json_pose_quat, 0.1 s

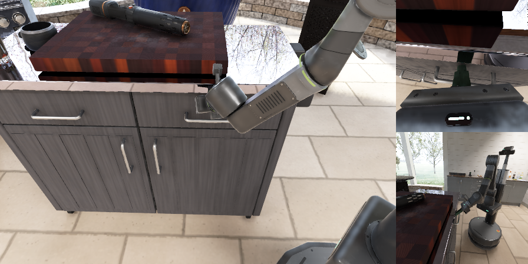R 669 26 809, 60 -41 -69, -55 -83 0, 0. Camera 221 502 1298, 54 -51 -68, -69 -73 0
{"arm": {"position": [0.669, 0.026, 0.809], "rotation": [0.117, 0.879, -0.265, 0.379], "gripper": 0.000}}

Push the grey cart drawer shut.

{"arm": {"position": [0.672, 0.024, 0.809], "rotation": [0.115, 0.877, -0.269, 0.380]}}
